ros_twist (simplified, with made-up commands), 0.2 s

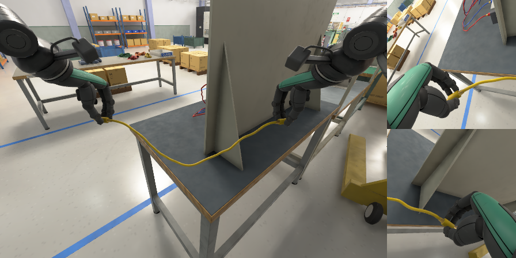R 499 -234 292, 1 -8 -100, 98 20 0, 9, tips 15 36 124, 23 60 125, 6 59 125, -10 43 56, -22 42 51. L 502 234 296, 0 1 -100, -99 16 0, 9, tips 15 -35 124, 24 -58 126, 6 -59 125, -10 -42 56, -22 -41 51. Base. Head 0 28. Camera 132 0 498, 84 0 -54, 0 -100 0

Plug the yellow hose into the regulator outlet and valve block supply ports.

right_twist: {linear: {x: 0.000, y: 0.000, z: 0.000}, angular: {x: 0.00, y: 0.00, z: 0.00}}
right_gripper: {position: 0.000}
right_thumb: {thumb_x: 0.000, thumb_y: 0.000, thumb_z: 0.000}
right_index: {index_x: 0.000, index_y: 0.000, index_z: 0.000}
right_middle: {middle_x: 0.000, middle_y: 0.000, middle_z: 0.000}
right_ring: {ring_x: 0.000, ring_y: 0.000, ring_z: 0.000}
right_little: {little_x: 0.000, little_y: 0.000, little_z: 0.000}
left_twist: {linear: {x: 0.000, y: 0.000, z: 0.000}, angular: {x: 0.00, y: 0.00, z: 0.00}}
left_gripper: {position: 0.000}
left_thumb: {thumb_x: 0.000, thumb_y: 0.000, thumb_z: 0.000}
left_index: {index_x: 0.000, index_y: 0.000, index_z: 0.000}
left_middle: {middle_x: 0.000, middle_y: 0.000, middle_z: 0.000}
left_ring: {ring_x: 0.000, ring_y: 0.000, ring_z: 0.000}
left_little: {little_x: 0.000, little_y: 0.000, little_z: 0.000}
cmd_vel: {linear: {x: 0.010, y: 0.278}, angular: {z: -0.34}}
head: {pan: 0.00, tilt: 0.00}
